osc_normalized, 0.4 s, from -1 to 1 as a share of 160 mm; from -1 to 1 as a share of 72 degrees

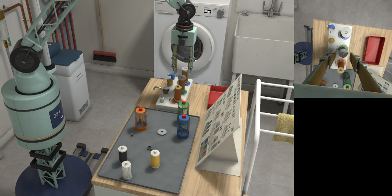R 761 326 184, 0 -1 -100, 100 -1 0, 62. Base. Camera 1035 -1215 1035, -25 79 -55, 96 29 -2

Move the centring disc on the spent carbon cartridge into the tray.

[0.004, 0.001, -0.025, 0.000, 0.000, 0.000, 0.29, 0.000, 0.000, 0.000]
